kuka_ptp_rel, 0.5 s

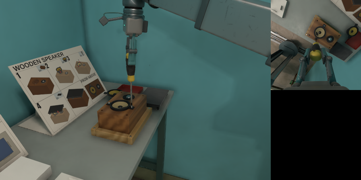R joints 28 105 143 143 4 -102 -61, 702 -329 293, 7 4 -100, 56 -83 0, 32. Torso joints 620. Base. Camera 438 286 466, 34 -85 -40, -93 -37 -1

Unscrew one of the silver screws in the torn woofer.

PTP_REL {A1 -0.36, A2 -0.35, A3 9.1, A4 9.1, A5 -1.03, A6 -4.16, A7 -63.88}
GRIP(23.2)
